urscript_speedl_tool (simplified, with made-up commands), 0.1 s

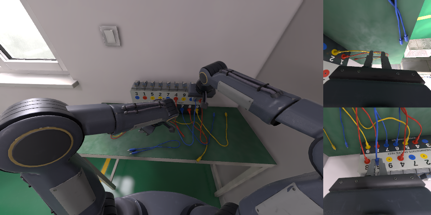R 181 348 466, 3 86 51, -100 -1 7, 10. L -99 452 347, -54 81 23, -39 1 -92, 22. Base. Camera 1334, 0 66 75, 100 0 0

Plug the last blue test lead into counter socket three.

right: speedl(in_tool([-0.010, -0.003, 0.017, 0.00, 0.00, 0.00]), a=5)
right: rq_move(254)
left: speedl(in_tool([0.037, 0.169, -0.023, -0.78, 0.04, -1.10]), a=5)
left: rq_move(203)
set_base([0.000, 0.000, 0.00])
